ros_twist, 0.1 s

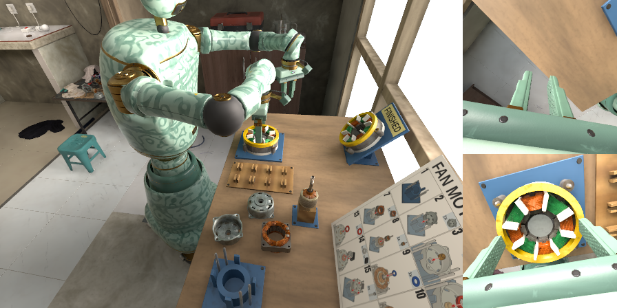R 447 -66 75, 1 -1 -100, 1 -100 1, 110. L 532 161 100, 0 0 -100, -82 -57 0, 24. Base. Camera 534 -807 593, -20 74 -64, 98 21 -7

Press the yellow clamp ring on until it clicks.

right_twist: {linear: {x: 0.000, y: 0.000, z: 0.000}, angular: {x: 0.00, y: 0.00, z: 0.00}}
right_gripper: {position: 0.110}
left_twist: {linear: {x: 0.000, y: 0.000, z: 0.000}, angular: {x: 0.00, y: 0.00, z: 0.00}}
left_gripper: {position: 0.024}
cmd_vel: {linear: {x: 0.000, y: 0.000}, angular: {z: 0.00}}
